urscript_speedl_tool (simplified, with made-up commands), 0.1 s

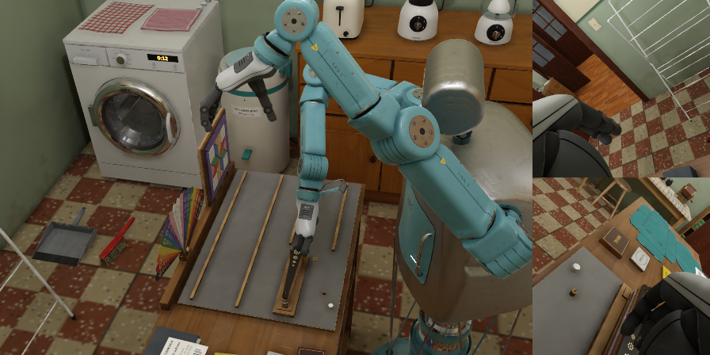R 65 1139 1081, -1 100 0, -29 0 -96, 17, tips 17 23 106, 17 67 108, 6 43 74. L -72 589 892, 0 100 0, 99 0 12, 96, tips 15 12 123, 21 -106 124, 4 -106 125. Base. Camera 1225, -3 63 77, 100 4 0

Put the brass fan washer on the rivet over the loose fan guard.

right: speedl(in_tool([0.040, -0.094, 0.033, 0.02, 0.02, -0.92]), a=5)
right: rq_move(215)
right: set_thumb([-0.001, -0.016, 0.001])
right: set_index([0.000, 0.000, 0.000])
right: set_middle([0.000, 0.000, 0.000])
left: speedl(in_tool([0.000, 0.000, 0.000, 0.00, 0.00, 0.00]), a=5)
left: rq_move(0)
left: set_thumb([0.000, 0.000, 0.000])
left: set_index([0.000, 0.000, 0.000])
left: set_middle([0.000, 0.000, 0.000])
set_base([0.000, 0.000, 0.00])
